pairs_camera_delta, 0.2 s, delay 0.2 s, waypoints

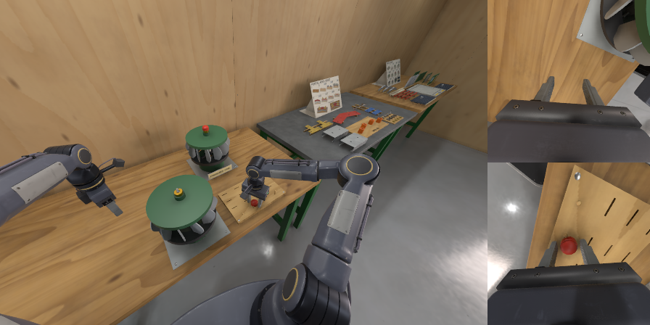R 50 186 761, 0 75 66, -88 -31 36, 44. L -454 155 570, 0 75 66, 77 42 -48, 56. Base. Camera 672, 0 -75 -66

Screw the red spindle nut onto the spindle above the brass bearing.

R: position x=+0 y=+0 z=+0 rotation rx=+0.1 ry=+0.0 rz=+0.0 grip=-40 | L: position x=+0 y=-1 z=+0 | base forward=+0 left=+0 turn_left=-0.1
